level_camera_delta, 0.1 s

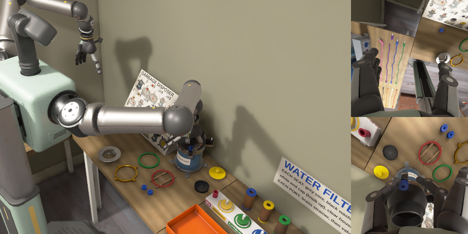R 128 999 1098, 0 100 1, -100 -1 9, 34, tips 0 -29 146, 23 102 130, 0 22 147, -23 100 132. L -377 852 1516, 0 100 -1, 76 0 -65, 126, tips 0 76 145, 23 -74 147, 0 -74 147, -23 -74 147. Base. Camera 1201, 4 60 80, 100 -7 0

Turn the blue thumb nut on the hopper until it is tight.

R527500498500500500491t500510498i500502499m500500499r500503497 L499500500500500500500 B500500500
